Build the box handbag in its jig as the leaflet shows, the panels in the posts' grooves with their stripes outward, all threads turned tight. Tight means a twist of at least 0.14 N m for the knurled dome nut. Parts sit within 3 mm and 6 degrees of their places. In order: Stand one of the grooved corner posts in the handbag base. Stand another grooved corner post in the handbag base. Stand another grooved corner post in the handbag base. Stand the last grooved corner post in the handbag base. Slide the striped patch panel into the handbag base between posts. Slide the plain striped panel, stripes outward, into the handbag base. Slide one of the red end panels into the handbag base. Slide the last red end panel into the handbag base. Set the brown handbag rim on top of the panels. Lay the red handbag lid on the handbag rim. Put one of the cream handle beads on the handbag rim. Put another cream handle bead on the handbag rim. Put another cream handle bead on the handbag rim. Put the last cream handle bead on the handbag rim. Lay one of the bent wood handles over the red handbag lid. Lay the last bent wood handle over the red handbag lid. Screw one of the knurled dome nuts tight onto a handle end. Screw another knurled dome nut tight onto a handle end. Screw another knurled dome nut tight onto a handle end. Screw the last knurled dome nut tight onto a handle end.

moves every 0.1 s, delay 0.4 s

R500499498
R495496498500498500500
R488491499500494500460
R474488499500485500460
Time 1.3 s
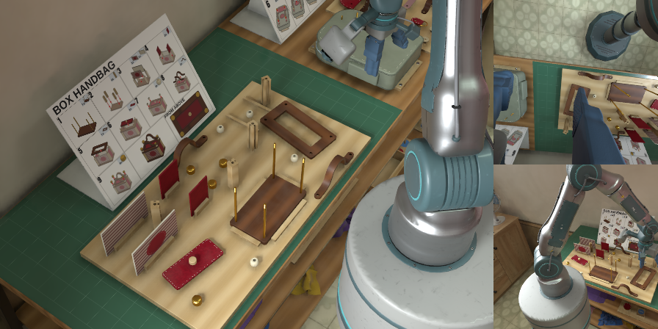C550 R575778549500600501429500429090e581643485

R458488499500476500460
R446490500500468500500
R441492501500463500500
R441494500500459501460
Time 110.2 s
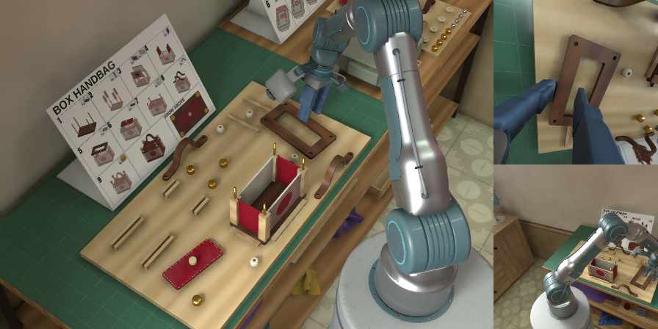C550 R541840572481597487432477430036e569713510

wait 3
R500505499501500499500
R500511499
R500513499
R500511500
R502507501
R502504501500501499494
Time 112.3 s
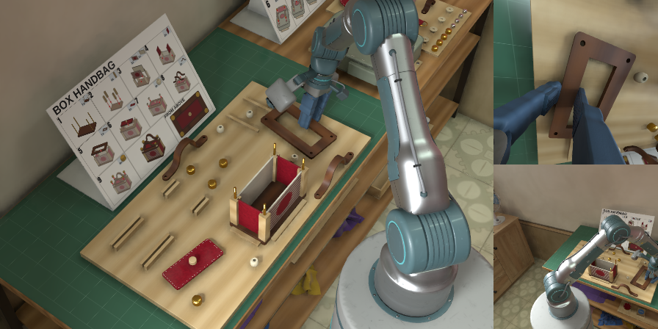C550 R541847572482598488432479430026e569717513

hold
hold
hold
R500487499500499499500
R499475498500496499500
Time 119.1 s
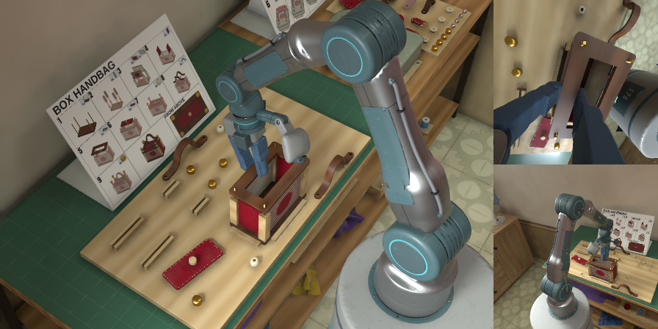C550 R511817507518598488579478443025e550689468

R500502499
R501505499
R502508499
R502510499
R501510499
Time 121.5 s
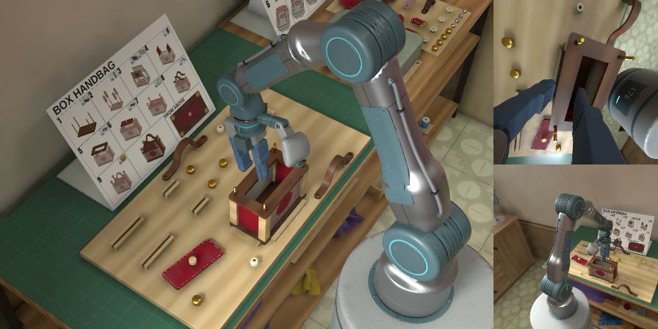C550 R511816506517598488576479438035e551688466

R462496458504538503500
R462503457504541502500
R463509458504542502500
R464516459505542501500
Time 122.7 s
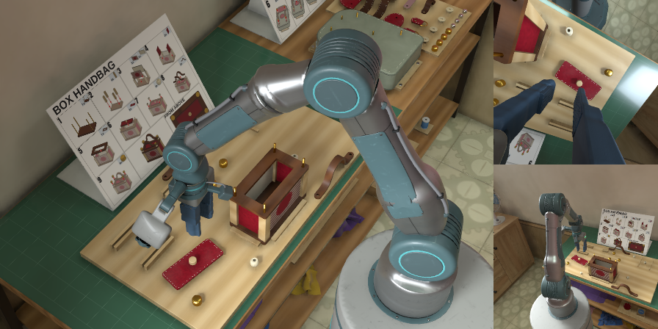C550 R472822464500600498445498417035e535691448

R502506500
hold
hold
hold
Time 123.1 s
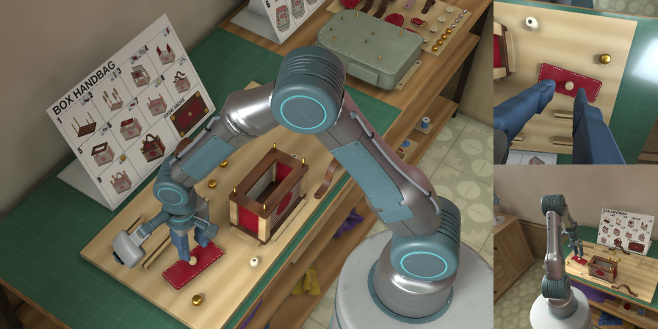C550 R469835461501600500427501432035e527697448

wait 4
R502498500
hold
hold
hold
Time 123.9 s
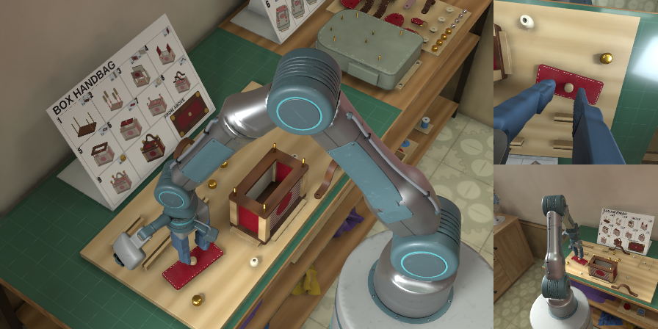C550 R469836461500600500427500431035e526697448

R502508501
R503516502
R503520502500501500500
R502516501501501501500
R503512501
R503507501
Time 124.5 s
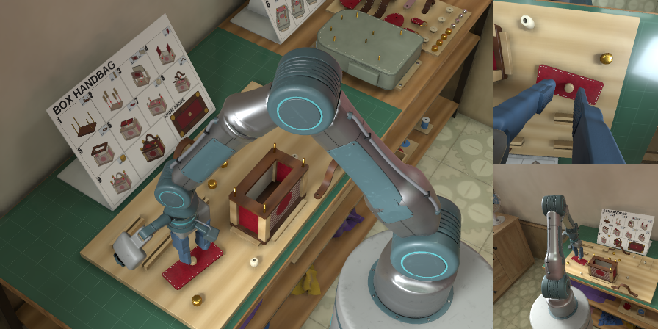C550 R469838462500600500427500431035e525699449

hold
R502500501
hold
R502499500500500500464
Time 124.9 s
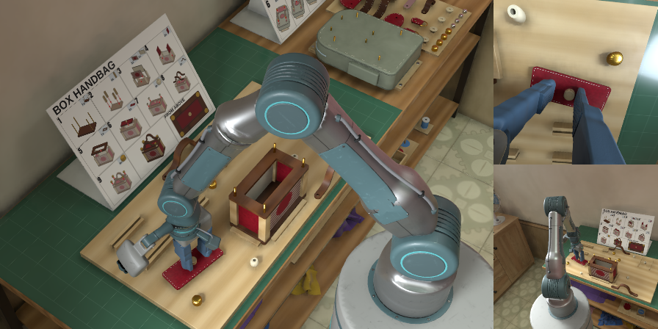C550 R470845462500600501427500432035e521701449

hold
hold
hold
hold
R501500500
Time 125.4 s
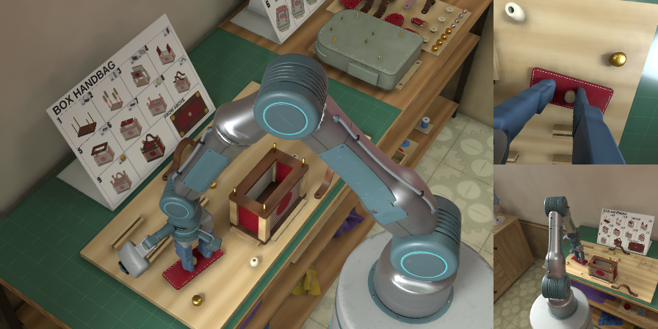C550 R470845462500600501427500432035e521701450

hold
hold
R501488500
R502475501500499500500
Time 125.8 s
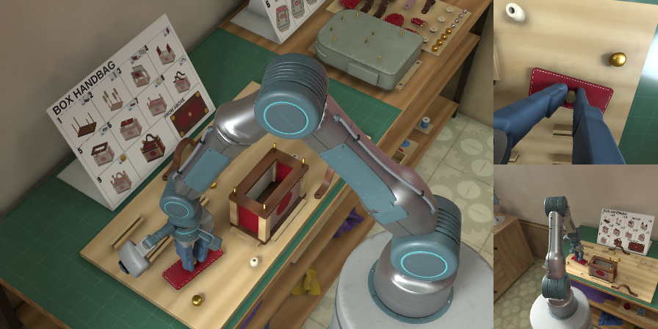C550 R470845462499600500427500432016e522701450

R504457502500498500500
R508447504500497500500
R512442508500497500500
R517444512500497500500
R524448517500496499500
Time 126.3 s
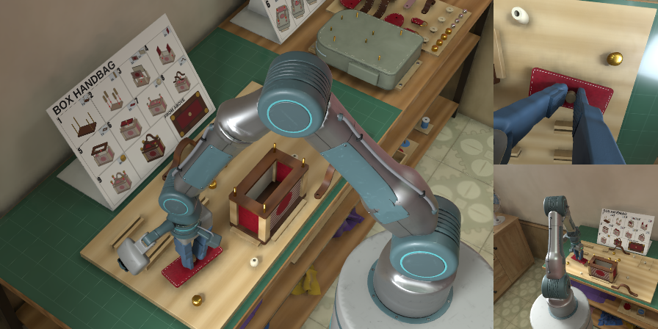C550 R470839463500600501427500431016e527697448

R530453521500496499500
R537461526500496499500
R542469529500496499500
R546478532500496499500
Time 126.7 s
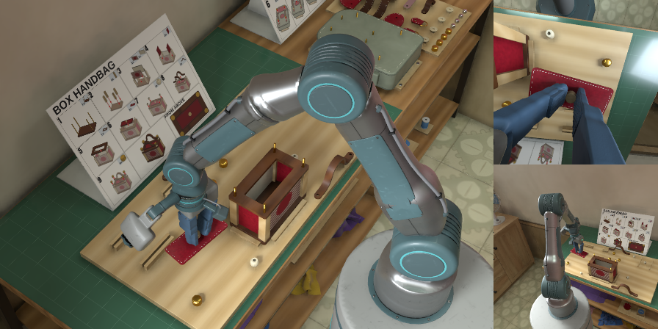C550 R475817466499600501430500428016e545686446

R548486533500496499500
R549495535500496499500
R549502535501496499500
R547509533501497499500
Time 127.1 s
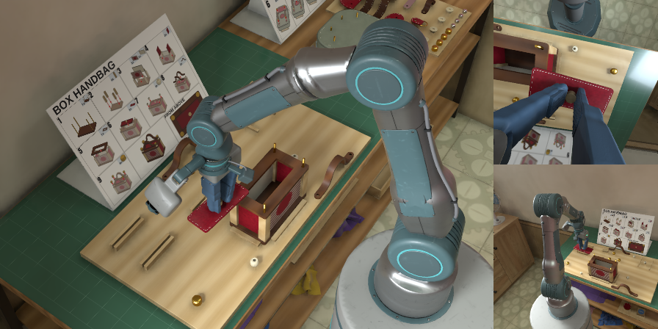C550 R490803476499600500435500424016e562680446

R542513529501497499500
R530515520
R518516512
R508515505
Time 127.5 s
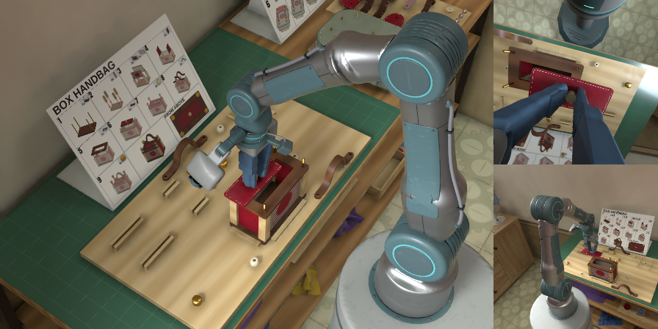C550 R509801490499600500439499421016e571678446

R503513501
R501509500
R501507499
R501504500
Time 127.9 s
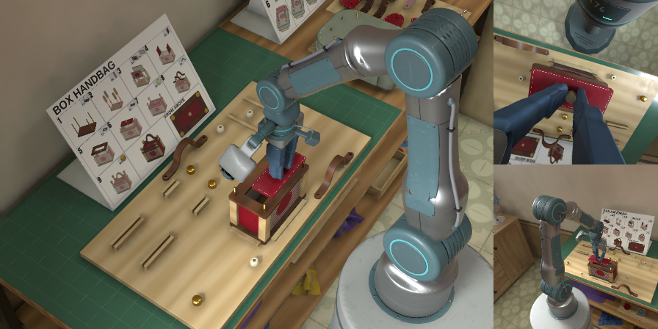C550 R520808497500600500441500419016e570679450

R501502500
hold
R501500499
hold
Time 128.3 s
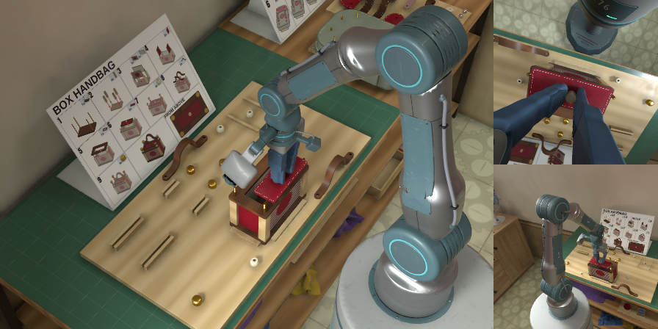C550 R520812497500600500441500419016e568679451

hold
hold
hold
hold
R500499499
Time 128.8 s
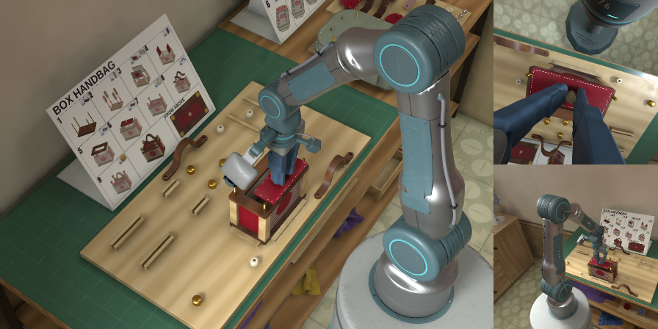C550 R520813498500600501441500419016e568679452

R500499498
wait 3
R496500503
R491502506
R488504508
R488506508499499501500
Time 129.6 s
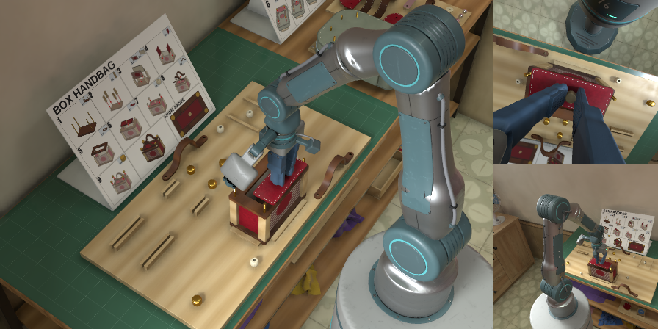C550 R520813497500600501441500419016e568679452

R491508506
R494510504
R498508501
R499506500
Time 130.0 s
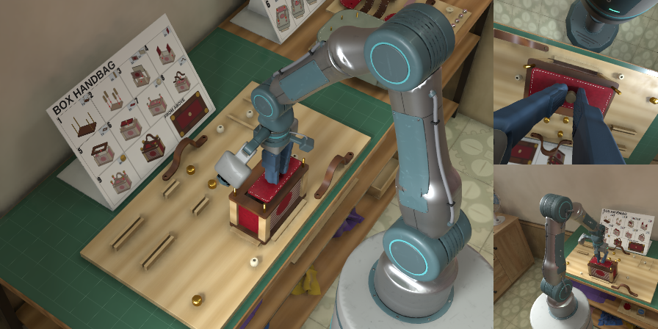C550 R516815500500600500441500419016e564681455

R501504500
R501506500
R501505499501501500500
hold
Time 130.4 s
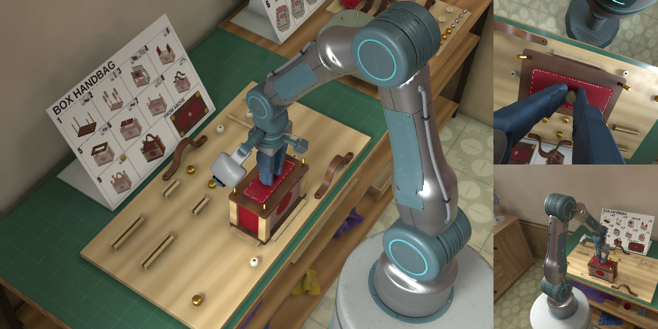C550 R514818501499600499442499419016e561682458

hold
hold
hold
R501500499
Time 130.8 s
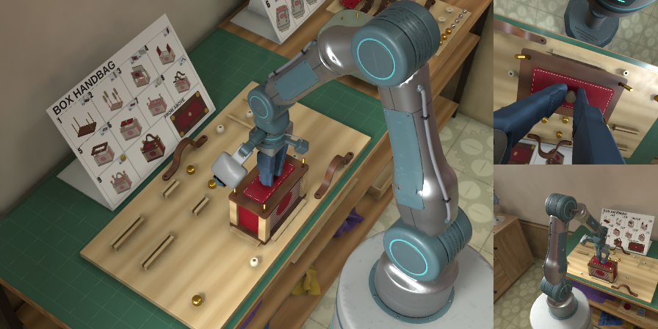C550 R514819502498600499441498419016e561683459

R501498499
R501496499502500499500
R501495500502500498500
R501497500502500498500
R501499500502501498500
R501502500
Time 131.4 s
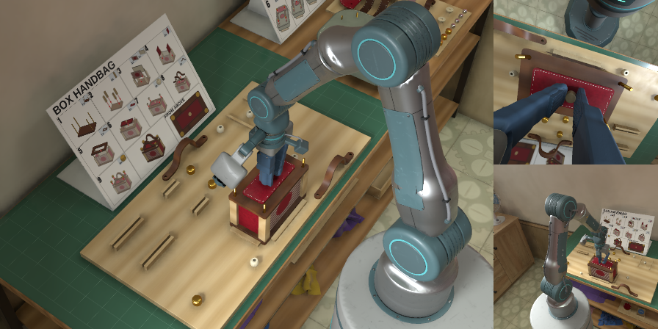C550 R514818502499600499441499419016e561682458

R501503500
R501504500
R501503499
hold
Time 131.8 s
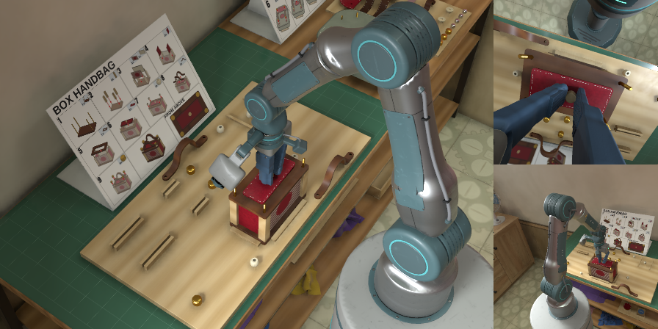C550 R514818502501600502441503420016e560683458

R501501499
hold
hold
hold
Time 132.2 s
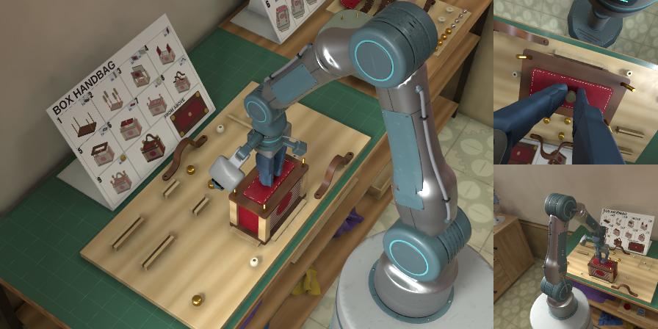C550 R514819502501600502441502420016e560683459

R501500499501500499520
hold
hold
hold
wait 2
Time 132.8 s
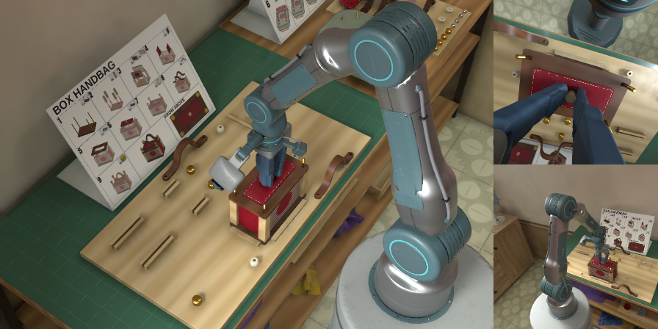C550 R514819502501600502440503420022e559683459

R500494499
R499489497
R498483494500503501500
R498479489499507501500
R495472479499514501500
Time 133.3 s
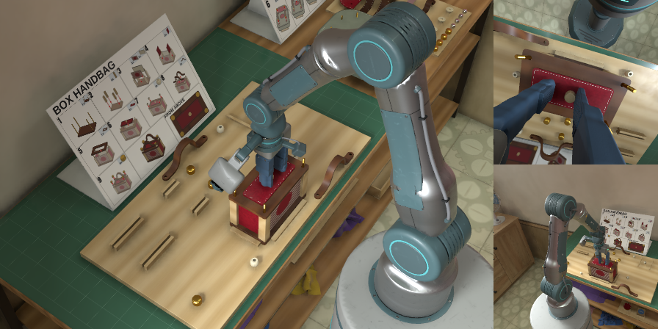C550 R514819502502600503441503420036e560683458

R491468467499521501500
R488471457499527501500
R488480454499529501500
R489494457498528501500
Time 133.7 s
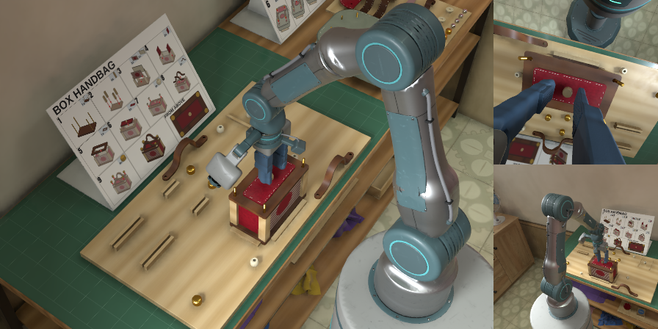C550 R513813499501600502436502424036e564680452

R489506462498527502500
R490521467499528502500
R492534471499530502500
R495545478499532503500
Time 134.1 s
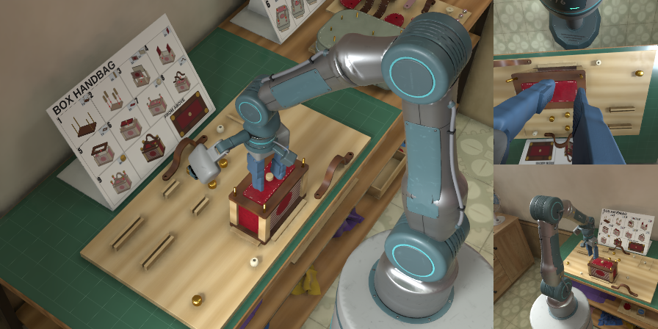C550 R508803482500600501412501452036e571678443

R497552484499533503500
R499553490500530503500
R499550494500525502500
R500538497501517502500
